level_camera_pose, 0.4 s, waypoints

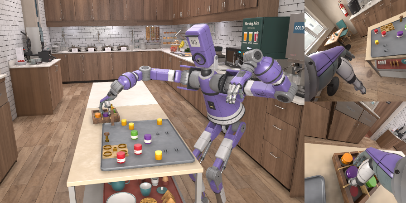R -341 567 1770, 0 100 -2, -84 0 54, 49, tips 15 15 124, 24 79 125, 7 79 126, -10 40 66. L 400 332 1229, 0 100 0, 75 0 66, 96, tips 15 12 123, 21 -106 124, 4 -106 125, -13 -107 122. Base. Camera 632, 0 27 96, 100 2 0
R415642692500600498416500554049t500500500i500500500m500500500r500500500 L600583557500600500575500566096t500500500i500500500m500500500r500500500 B500500500

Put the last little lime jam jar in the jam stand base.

R421611684500600498416500554049
